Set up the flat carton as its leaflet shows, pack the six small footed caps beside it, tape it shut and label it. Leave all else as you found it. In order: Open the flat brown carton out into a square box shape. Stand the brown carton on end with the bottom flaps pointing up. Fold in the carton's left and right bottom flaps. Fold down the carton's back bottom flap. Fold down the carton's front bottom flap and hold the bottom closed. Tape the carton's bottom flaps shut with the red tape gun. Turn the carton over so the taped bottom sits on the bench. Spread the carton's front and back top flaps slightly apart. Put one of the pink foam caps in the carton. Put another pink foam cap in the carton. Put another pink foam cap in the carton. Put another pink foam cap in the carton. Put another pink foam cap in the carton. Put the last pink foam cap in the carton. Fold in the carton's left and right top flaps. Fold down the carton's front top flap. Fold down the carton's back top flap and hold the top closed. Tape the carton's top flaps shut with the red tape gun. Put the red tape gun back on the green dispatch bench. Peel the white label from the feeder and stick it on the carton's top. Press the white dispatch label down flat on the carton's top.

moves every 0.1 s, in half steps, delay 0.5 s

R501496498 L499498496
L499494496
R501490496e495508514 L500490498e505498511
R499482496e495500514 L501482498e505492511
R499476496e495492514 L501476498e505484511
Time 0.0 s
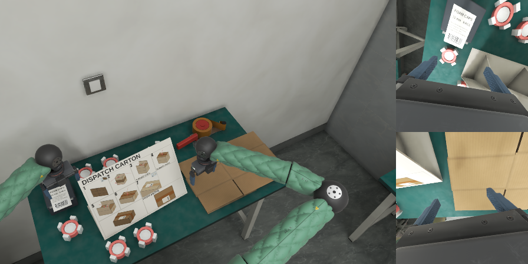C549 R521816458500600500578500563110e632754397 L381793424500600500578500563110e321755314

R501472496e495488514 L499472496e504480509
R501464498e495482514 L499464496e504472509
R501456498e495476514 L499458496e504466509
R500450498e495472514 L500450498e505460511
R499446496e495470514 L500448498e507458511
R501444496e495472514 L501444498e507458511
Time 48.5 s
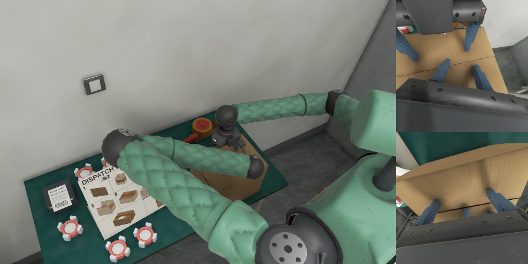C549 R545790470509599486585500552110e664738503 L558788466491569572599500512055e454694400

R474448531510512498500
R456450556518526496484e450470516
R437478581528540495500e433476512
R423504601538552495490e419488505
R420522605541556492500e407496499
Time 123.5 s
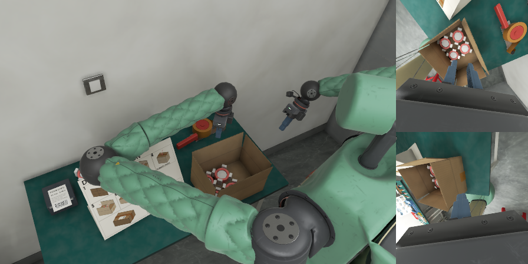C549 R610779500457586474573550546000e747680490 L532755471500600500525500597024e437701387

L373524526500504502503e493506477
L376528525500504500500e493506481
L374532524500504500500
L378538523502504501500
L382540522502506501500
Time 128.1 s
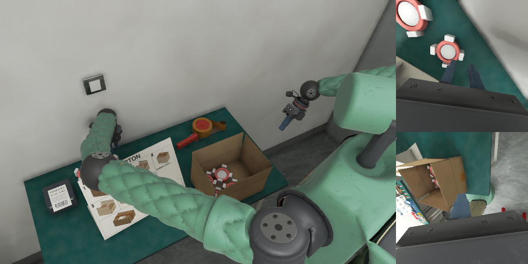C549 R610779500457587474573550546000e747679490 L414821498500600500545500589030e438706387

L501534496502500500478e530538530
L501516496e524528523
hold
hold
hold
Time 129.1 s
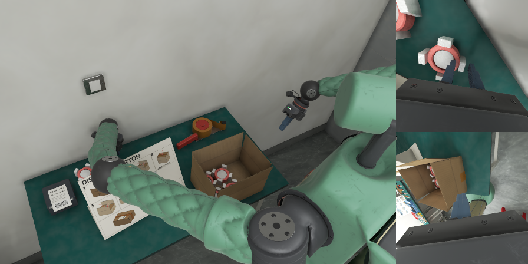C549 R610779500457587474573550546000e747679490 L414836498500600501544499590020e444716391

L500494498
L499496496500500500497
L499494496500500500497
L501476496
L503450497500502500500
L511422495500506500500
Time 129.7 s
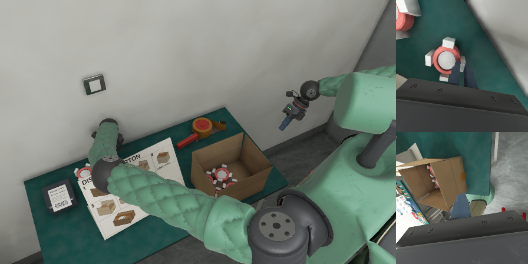C549 R610779500457586474573550546000e747679490 L414836498500600500544500590010e444716391

L523406494500514500500e480446486
L545398489500526500500e476438487
L565392489500536500500e477434483
L573392487500542500500e481436482
L577390486500546500500e485440489
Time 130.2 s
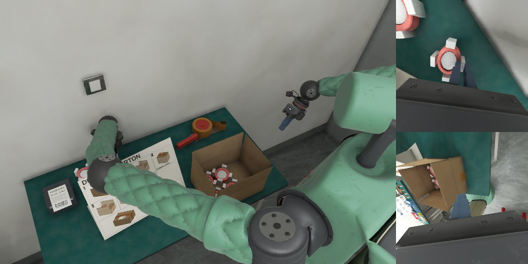C549 R610779500457586474573550546000e747679490 L415829498500600500545500589009e442713389

L581394485500546498500e489444488
L582398483498546499500e494446491
L587398484498550499500e497446497
Re494516508 L591402485500552500500e500452502
Re493522506 L595408484500554500500e503460505
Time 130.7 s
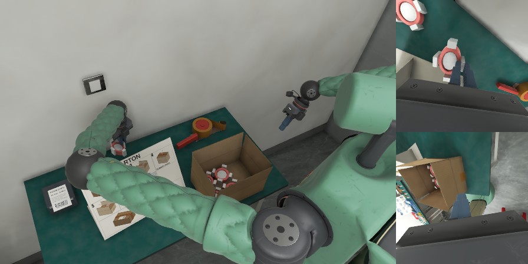C549 R610778500457586474573550546000e747679490 L429802496499600501569500573008e433694381

L595408484498554499500e507458513
L597416483498556499500e510460518
L603422484500560498500
L605432483500560498500
L606440481500560500500
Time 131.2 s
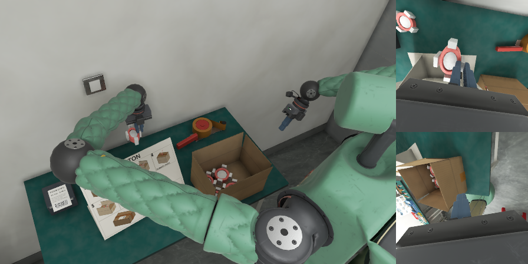C549 R610779500457586474573550546000e747679490 L452777492499600501593500536008e429677375

L608450480500562500500e519480539
L608456480500564500500e523480544
L606468481500562498500e523486544
L608480480500562498500
L608490480500562500500
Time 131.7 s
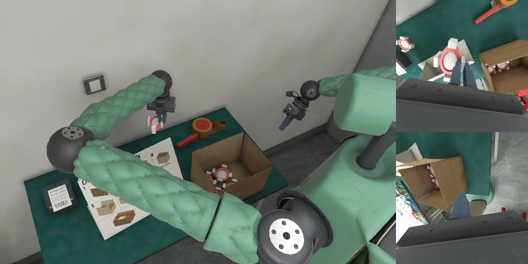C549 R610779500457586474573550546000e747680490 L478757488500600500599500484008e430665375

L606500481500560500500
L608510480500562500500e536510563
L606520481500562500500e541512568
L606530481500560500500
L608540480500560498500
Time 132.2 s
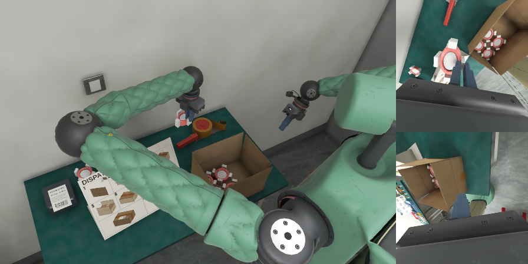C549 R610779500457586474573550546000e747680490 L507748484500600501574500433008e434659383

L605550481500560498500
L606560481500562500500e558542579
L603566482500560500500e564544579
L597568483500554500500e560548570
L563560487502534500500e542548548
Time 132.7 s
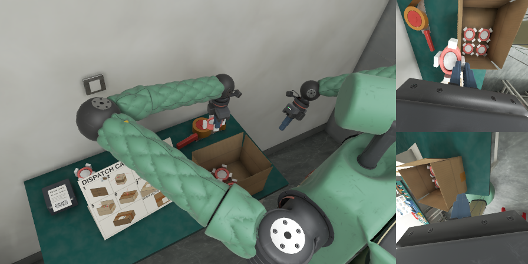C549 R610779500457587474573550546000e747680490 L535754480500600500526500404008e443661398

L529550491502516500500e525538527
L505524495e510522514
hold
L497496497500500500500
L500496498
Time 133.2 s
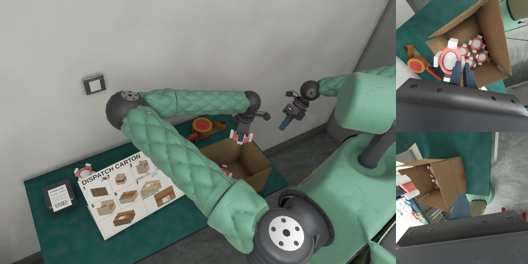C549 R610779500457587474573550546000e747680490 L562771476500600500474500403008e457671416

hold
L501502498
L500520498
L500544498
L500574498
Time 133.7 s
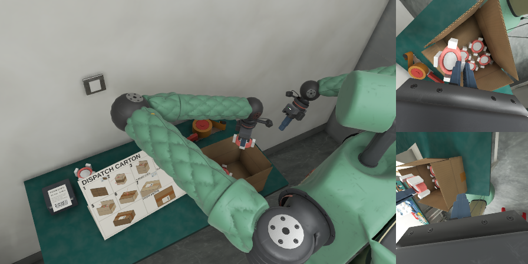C549 R610778500457587474573550546000e746679491 L563776475500600500471500404008e459676419

L500598498e520568514
L500610498e522572513
L500608498e523574511
L501608496e522578507
L501602496e524572507
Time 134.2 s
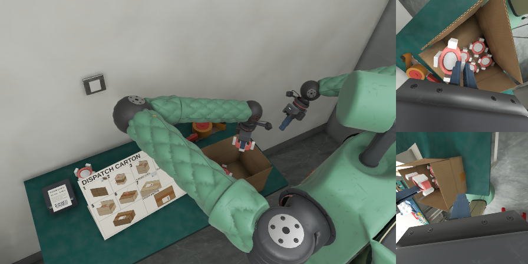C549 R610779500457586474573550546000e746679491 L563783476500600500471500404008e460679419

L500586498e524562507
L499572496e522552505
L499558496
L499548496
L500542498
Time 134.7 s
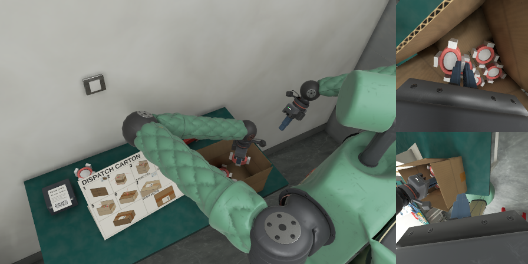C549 R610779500457587474573550546000e746679491 L563812476500600500471500404008e465697422

L501534498502502500514
L500520498
L500506498500500500500
hold
L501490496
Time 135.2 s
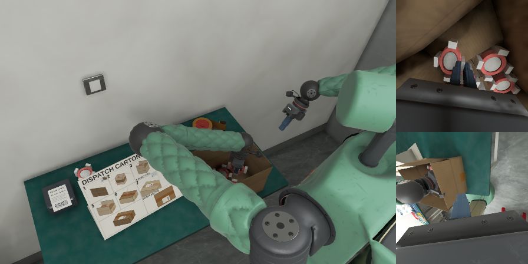C549 R610779500457587474573550546000e746679491 L563830476500600500471500404008e468710422

L499474496
L500450498
L500414498e489450507
L500382498e483426506
L500364498e480418503
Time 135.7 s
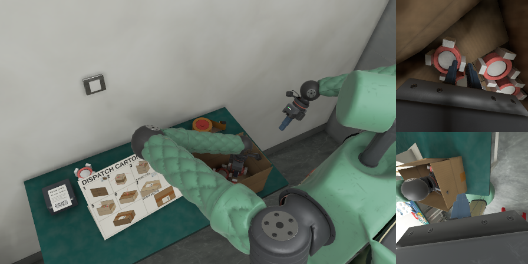C549 R610779500457586474573550546000e746679491 L563834476500600500470500404022e470714421

L499358496e479414499
L497358495500498500500e481414496
L489364496500494500500e481422490
Re493510506 L464380496500484500500e467432473
Re495510503 L437392496500472500500e454438455
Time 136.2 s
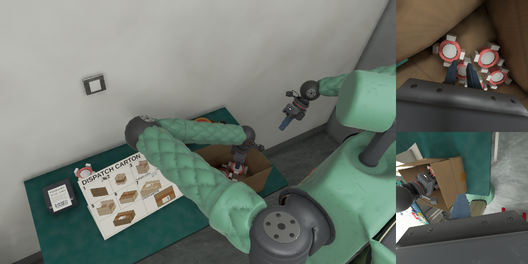C549 R610779500457586474573550546000e746679491 L563814476500600500470500404022e466702422

L414414494498464499500e447452443
L396418494498458499503
L388436494500458500500
L385452492500460500500
L381466493500464500500e451482425
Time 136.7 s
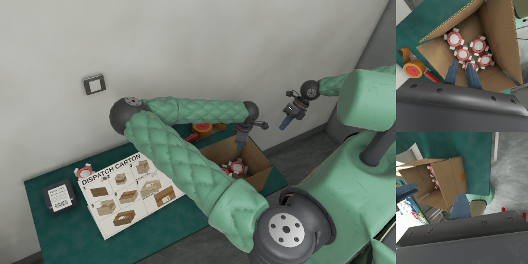C549 R610779500457586474573550546000e746679491 L558779476500600501478501402022e458679417

L373476495500468500500
L373488493499472502500
L371494494499474502500e466502434
L369496492500474500500e467504432
L369498492500474500500e473504439
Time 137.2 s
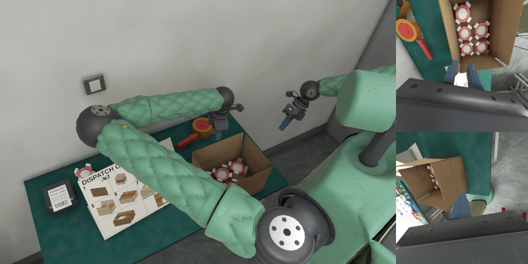C549 R610779500457587474573550546000e746679491 L530762475501600500515500401025e442668397

L367502493500472500500e476508442
L373506493500474502500e480514449
L373514493500474502500e484520459
L371518494500474500503e488518466
L373524493500474500500e492518473
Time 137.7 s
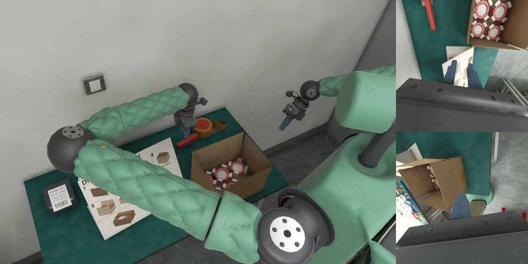C549 R610779500457586474573550546000e747679491 L496760474500600500539500408025e430666376

L371528494500474502500
L373530493500474502500
L375530493502474501500e496526491
L381540493502474500500
L386546494500472500500
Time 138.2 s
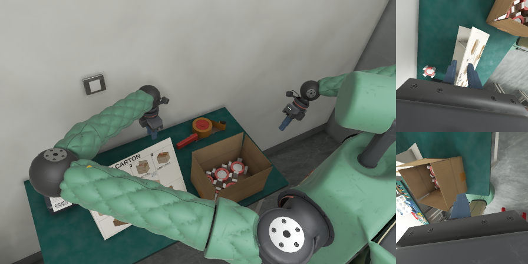C549 R610779500457587474573550546000e747679491 L462764473501600500560499420025e424668360

L389560493500468502500
L396566494500468502500e506548527
L404580494500466502500e510554535
L410588495500464502500e514560542
L419594495500464502500e518568549
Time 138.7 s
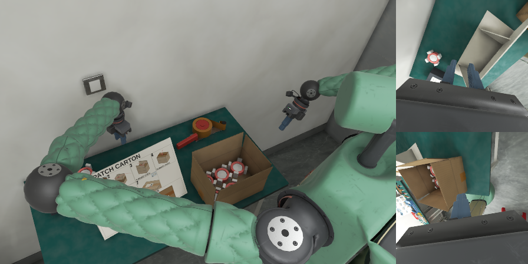C549 R610778500457587474573550546000e747679490 L429774472501600500578499437028e422673353

L423600496500466502500e523572554
L444598497502474501500e525576552
L466592496502484501500e526574547
L485578495500492502500e525564545
L497558497e522552542
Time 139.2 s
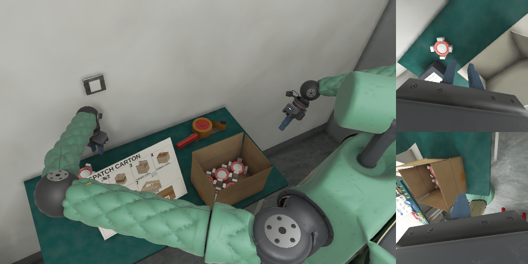C549 R610778500457587474573550546000e747679490 L403794471500600500593499464028e423685356

L502528500
L503508497502500500500
hold
hold
L500516500
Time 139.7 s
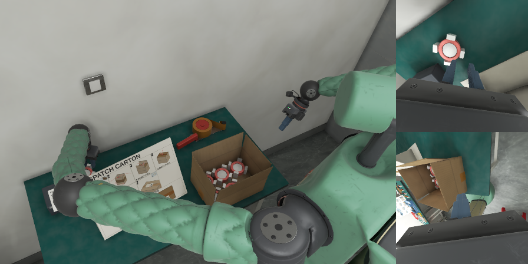C549 R610779500457587474573550546000e747679490 L391819471500600499598500481028e427701364

L500536500
L501552498
L501554496
L501548496e525542537
L501534496500500502480
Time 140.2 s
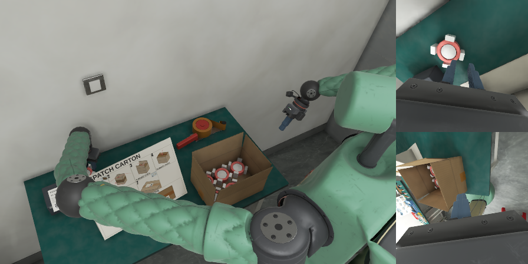C549 R610779500457587474573550546000e747679490 L392821471500600500598500481028e428704365

L501514498
hold
L501498496
hold
L500496498500500500495
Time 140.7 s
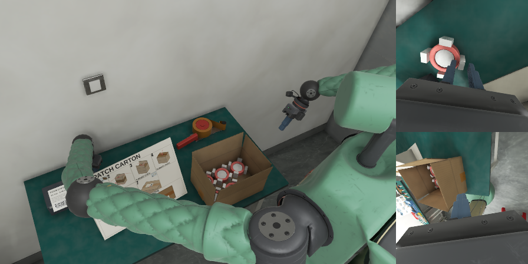C549 R610779500457587474573550546000e747679490 L392835471500600500598500481028e432712369

hold
L500496498500500500504
L501494496
L501476496
L501450498
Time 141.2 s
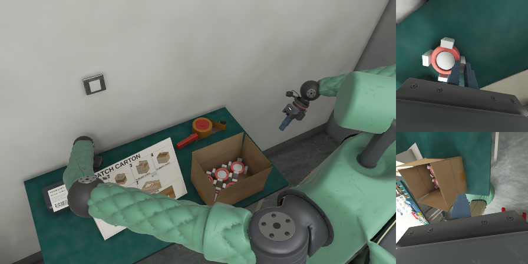C549 R610779500457587474573550546000e747679490 L392836471500600500598500481011e432713370

L508420498502508500500
L516398496501518498500e482448484
L530386495501534496500e481438480
L540378497501546496500e482436477
L550380496501552498500e484442477
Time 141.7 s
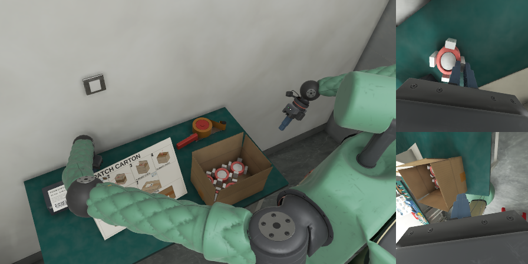C549 R610779500457587474573550546000e747679490 L392833471500600500598500481009e432712369

L559382498501556498500e488446476
L571390497501556496500e491450481
L581398495501556496500e494456483
L594406496503554497500e495460489
L601414494503552497500e497464497
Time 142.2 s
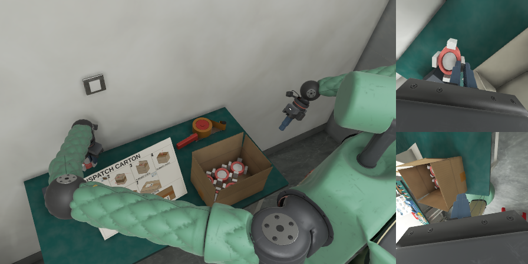C549 R610779500457586474573550546000e747679490 L399806471501600501590499456008e425696360

L610424494501552498500e500468502
L614426495501552498500e502472510
L618434497502550500500e504474518
L618444497502548500500e506480523
L626450495501550498500e507484529
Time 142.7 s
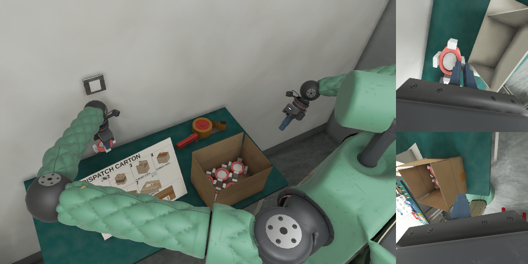C549 R610779500457586474573550546000e747678491 L419779471504600503558500418008e421680350

L624456493501548498500e508488535
L628460494502548500500e510488543
L627464497502546500500e515484554
L626472495502546500500e518486559
L630476494502548500500
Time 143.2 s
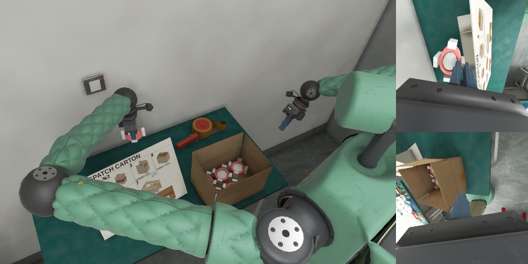C549 R610779500457586474573550546000e747679490 L450762470505600502515502401008e421671349

L628478494502548500500
L630482494502548501500e527498578
L632488495502550501500e533494587
L631492496502550500500e538498590
L630502494502552500500e540508589
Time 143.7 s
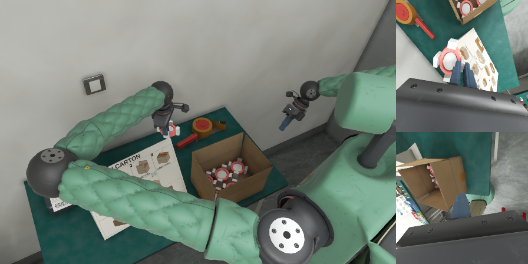C549 R610779500457586474573550546000e747679490 L484753469506600502472503404008e424666358

L630506494502556501500e547508596
L630514494502560501500
L626520493502562501500
L614530494502560501500
L600536495503562503500e562524588
